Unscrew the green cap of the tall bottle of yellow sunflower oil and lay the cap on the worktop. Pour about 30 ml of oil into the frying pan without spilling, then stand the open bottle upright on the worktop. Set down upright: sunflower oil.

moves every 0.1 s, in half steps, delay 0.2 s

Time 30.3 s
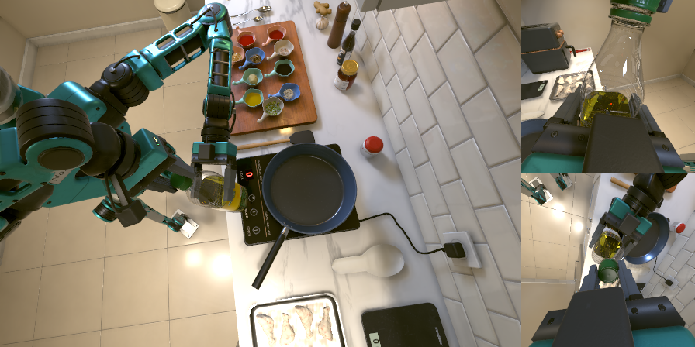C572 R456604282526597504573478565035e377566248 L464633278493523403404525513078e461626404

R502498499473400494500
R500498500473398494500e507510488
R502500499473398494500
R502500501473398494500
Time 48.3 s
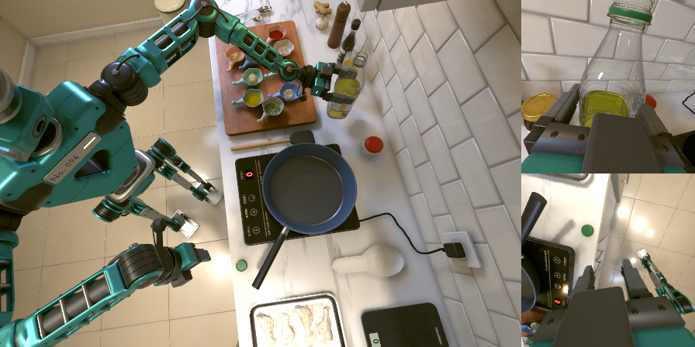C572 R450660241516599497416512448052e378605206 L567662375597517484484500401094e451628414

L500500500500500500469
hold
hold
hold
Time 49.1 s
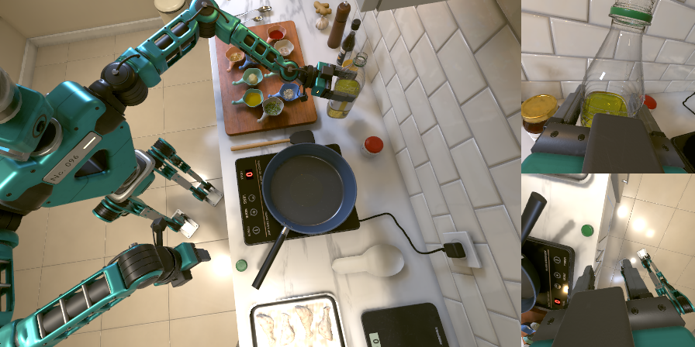C572 R450660241516599497416512448052e378605206 L567662375597517484484500401078e451628413

L500492500
L499482498
L498464492502502499500
R498498499 L493450483505502496500
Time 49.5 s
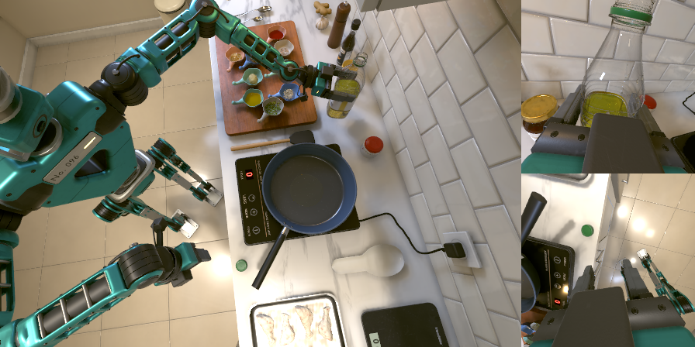C572 R451660241516599497416512448052e378605206 L567662374597518484484500401078e451628414

L485448465513506494500
L480450448520508490500
L476458434526510488500
L474468427528512489500
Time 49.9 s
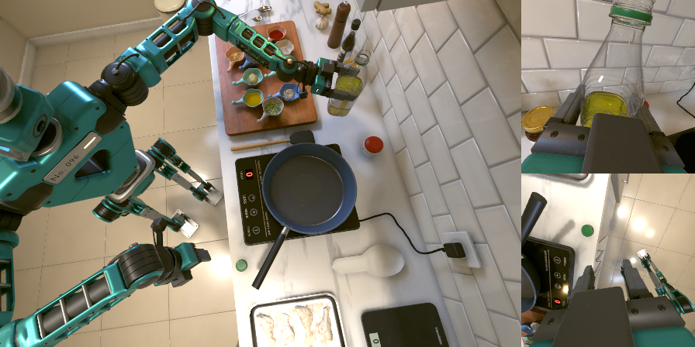C572 R450659241516599497416512448052e378605206 L565653369597517483481508402078e450627415

L474474427530514489500
L474476428529514487500
L475480432529512487500
L476482434532512488500
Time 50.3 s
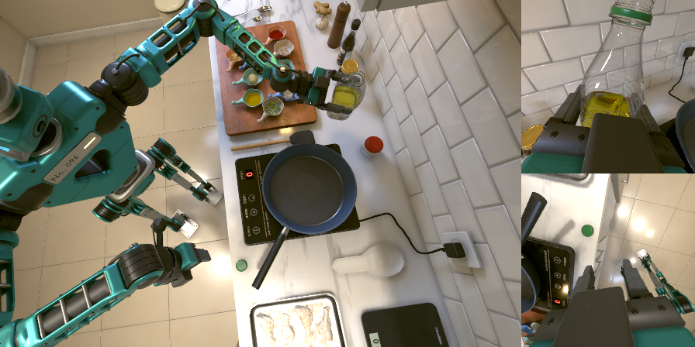C572 R450659241516599497416512448052e378605206 L559646351596513476473534410078e452627413

L476484434532514488500
L476482434530514489500
L476482436532514488500
L477482438531512486500
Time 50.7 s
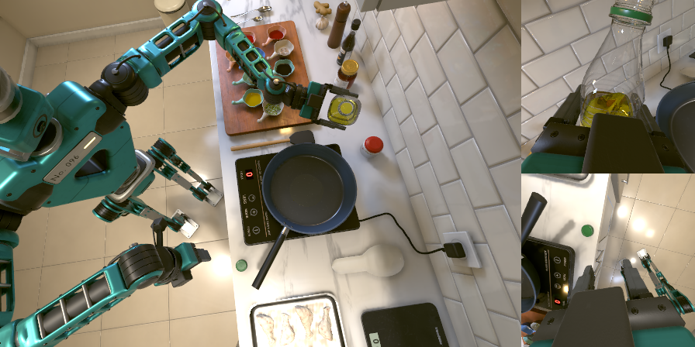C572 R450659241516599497416512448052e378605206 L554643337595512470469556423078e456628410

L478486442528512487500
L481488451524510491500
L486490467519508492500
L490492480511504495500
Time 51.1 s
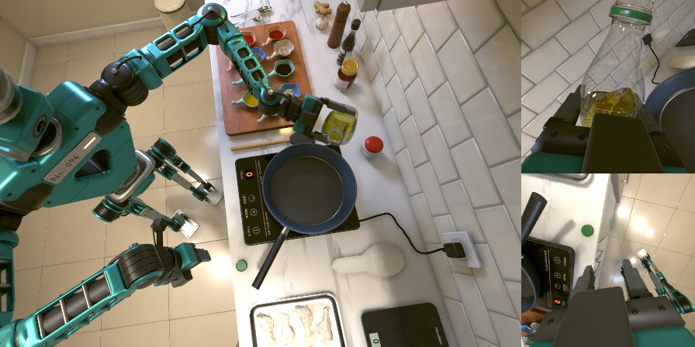C572 R450659241516599497416512448052e378605206 L549641324593511464468573440078e459628406

L495494489
L499496496504500499500
hold
hold
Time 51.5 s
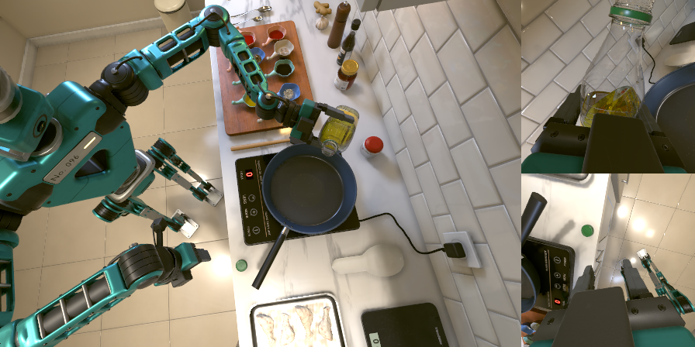C572 R450659241516599497416512448052e378605206 L548640321592511463468576444078e460628405

L498496501
hold
hold
L496494501
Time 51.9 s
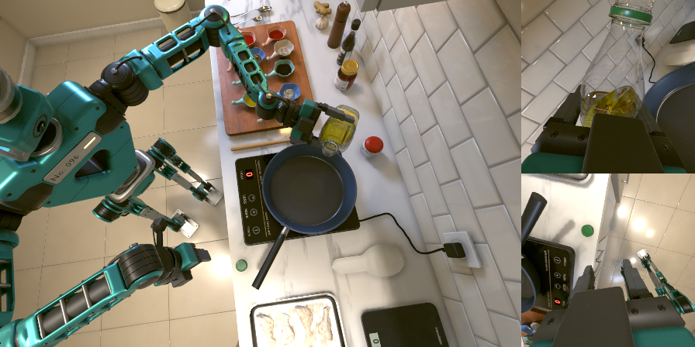C572 R450659241516599497416512448052e378605206 L548640321592512463468576444078e460628405

hold
hold
hold
L501502502508500493500
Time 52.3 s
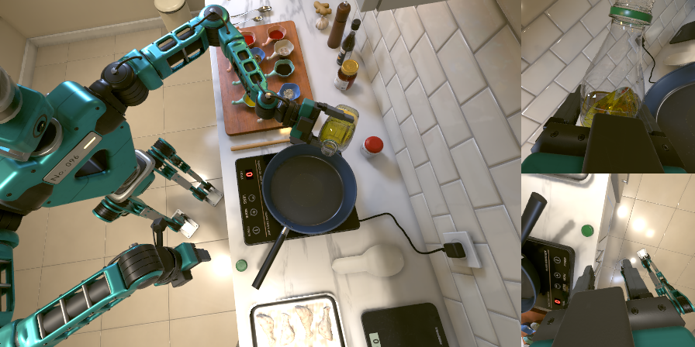C572 R450659241516599497416512448052e378605206 L548640321592512463468576444078e460628405

L501508504514500490500
L502516508519500488500
L505518509525500486500
L505520511527500486500
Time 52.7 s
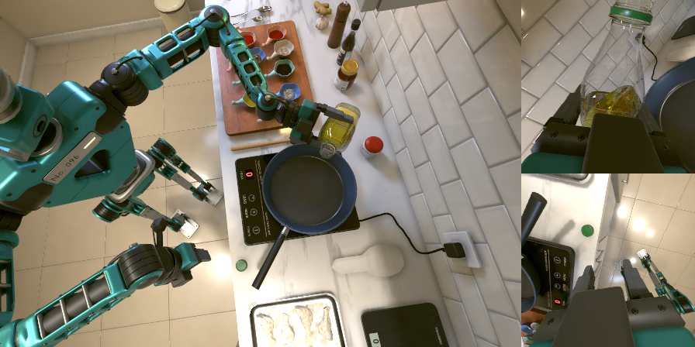C572 R450659241516599497416512448052e378605206 L548642322593509464473583451078e460629405

L503520510529500485500
L503520510528500483500
L505520509526500484500
L505516509525500486500
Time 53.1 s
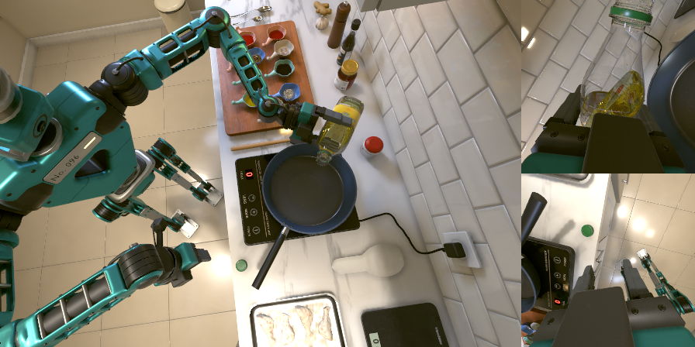C572 R450659241516599497416512448052e378605206 L550647324594506466483593469078e460630405

L502510508521500487500
L499504504518500490500
L499500502514498492500
L500496500512500492500
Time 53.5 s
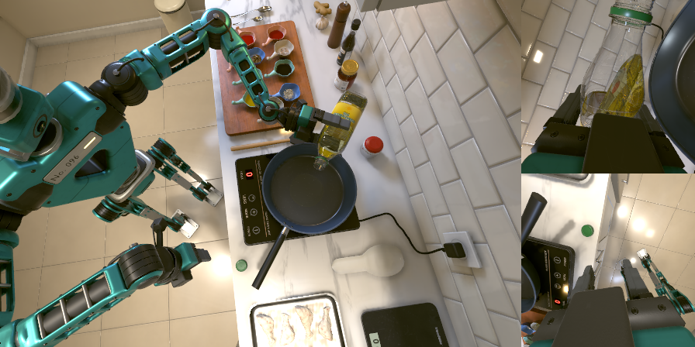C572 R450659241516599497416512448052e378605206 L551650326594503466490598482078e460630405

L499496498512500492500
L498496501511500495500
L498496501507500496500
hold
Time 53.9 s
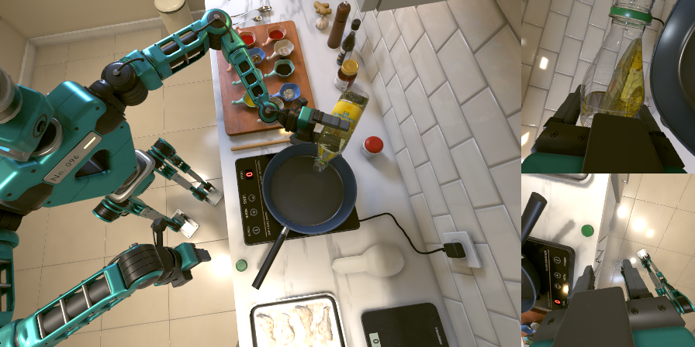C572 R450659241516599497416512448052e378605206 L551650326594502467495599491078e460631404

hold
hold
hold
hold
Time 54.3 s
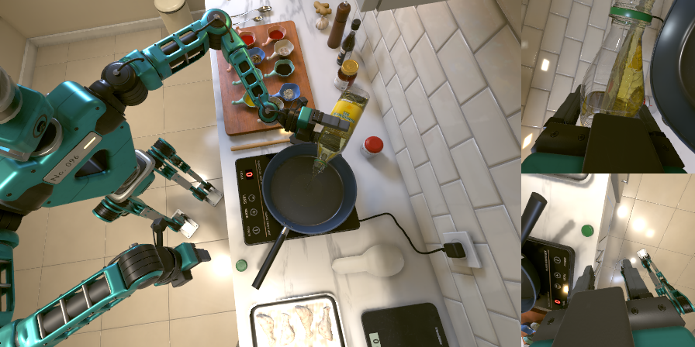C572 R450659241516599497416512448052e378605206 L551650326594502467496600493078e460631404

hold
hold
hold
hold
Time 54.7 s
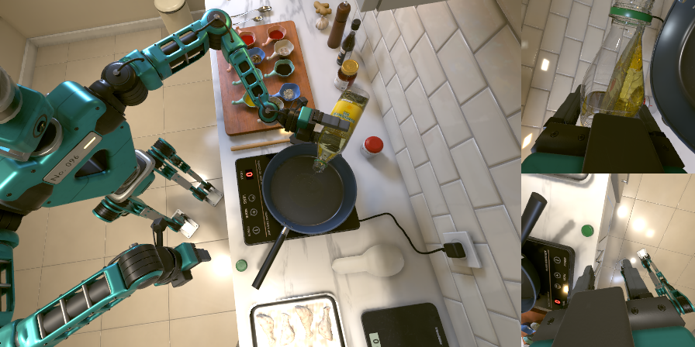C572 R450659241516599497416512448052e378605206 L551650326594502467496600492078e460631404

hold
hold
hold
L498494499498500501500
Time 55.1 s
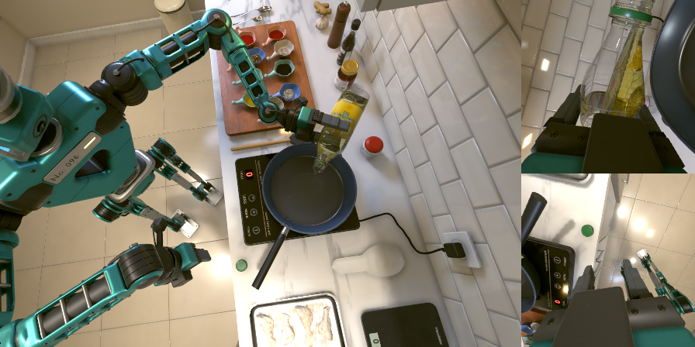C572 R450659241516599497416512448052e378605206 L551650326594502467496600493078e460631404

L497492497494500502500
L496486495487500506500e502490501
L496482493480500510500
L496476493475500514500
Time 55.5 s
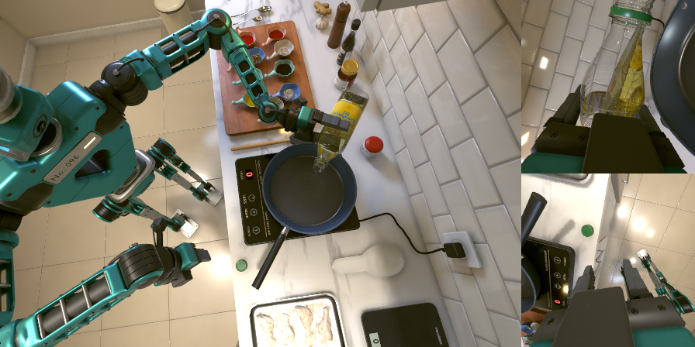C572 R450660241516599497416512448052e378605206 L550650326594502467493599488078e460631404

L493476492472500517500
L493474490471500515500
L493474490471500515500
L494474494471500513500
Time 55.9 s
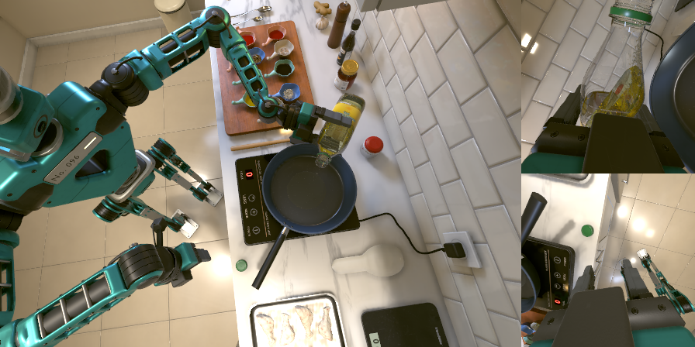C572 R450659241516599497416512448052e378606206 L549645324594508466480591464078e460629405

L496478501472500513500
L502488514472496513500
L509496529470494511500
L516506547470490511500
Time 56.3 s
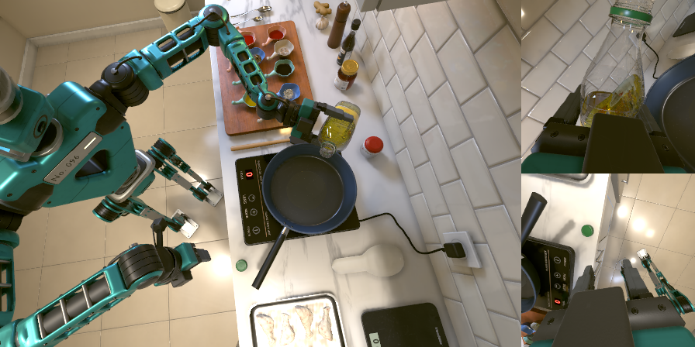C572 R450659241516599497416512448052e378606206 L549641323593510465471579446078e460628405

L520510561472488511500
L522514564471488509500
L525514568471486509500
L522516566470486511500
